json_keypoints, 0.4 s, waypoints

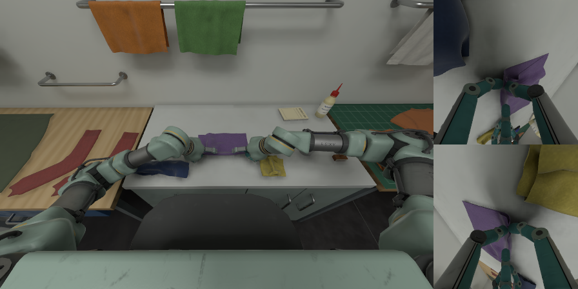R 475 -133 444, 45 27 -85, -83 47 -29, 32, tips 0 -4 146, 12 7 145, -47 27 147. L 471 64 445, 45 -26 -85, 82 49 28, 32, tips 0 5 145, 11 -7 145, -47 -27 147. Base. Head 0 52. Camera 101 -1 973, 62 0 -79, 0 -100 0
{"right": {"points": [421.1, -164.7, 546.5, 496.7, -145.0, 451.8, 453.7, -120.5, 436.8], "thumb": [0.0, -3.8, 145.8], "index": [11.6, 7.3, 145.3], "middle": [-46.9, 27.1, 146.7]}, "left": {"points": [417.3, 95.2, 547.1, 492.7, 76.5, 452.0, 449.5, 50.7, 437.3], "thumb": [0.0, 5.2, 144.7], "index": [11.2, -7.1, 145.2], "middle": [-47.0, -27.0, 146.5]}, "base": [0.0, 0.0, 0.000], "head": [-0.002, 0.902]}

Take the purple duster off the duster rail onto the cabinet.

{"right": {"points": [421.7, -164.9, 546.3, 491.0, -141.7, 449.4, 460.4, -124.2, 438.7], "thumb": [0.0, -0.1, 143.7], "index": [8.5, 2.0, 143.6], "middle": [-47.1, 26.9, 146.6]}, "left": {"points": [417.3, 95.2, 547.1, 494.5, 77.5, 452.6, 447.8, 49.7, 436.7], "thumb": [0.0, 9.2, 143.7], "index": [13.2, -8.1, 146.2], "middle": [-47.2, -27.0, 146.4]}, "base": [0.0, 0.1, 0.000]}
